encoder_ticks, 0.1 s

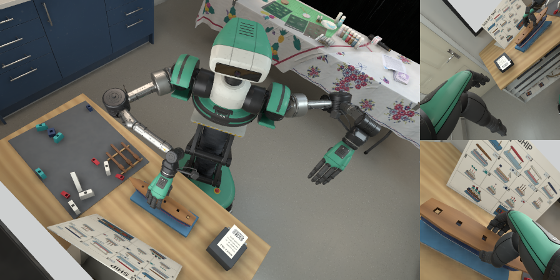R joints 84 48 -87 118 42 -83 88, 505 -125 104, 2 4 -100, 97 -25 1, 48, tips 15 15 124, 21 78 125, 4 78 126, -12 78 121, -28 74 109. L joints 92 118 -50 120 124 -84 -18, 297 412 364, 0 0 -100, -87 49 1, 96, tips 15 12 123, 21 -106 124, 4 -106 125, -13 -107 122, -28 -104 102. Torso joints 243. Base. Camera 894 -8 1146, -59 -1 -81, -25 95 17
3000,2598,1063,3396,2522,1099,3053,48,15,15,124,21,78,125,4,78,126,-12,78,121,-28,74,109,3100,3388,1479,3411,3460,1087,1840,96,15,12,123,21,-106,124,4,-106,125,-13,-107,122,-28,-104,102,243,0,0,2048

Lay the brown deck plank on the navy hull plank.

2997,2598,1062,3400,2513,1097,3064,33,16,55,111,21,54,120,5,64,122,-12,73,120,-28,73,109,3100,3388,1479,3411,3460,1087,1840,96,15,12,123,21,-106,124,4,-106,125,-13,-107,122,-28,-104,102,243,0,0,2048
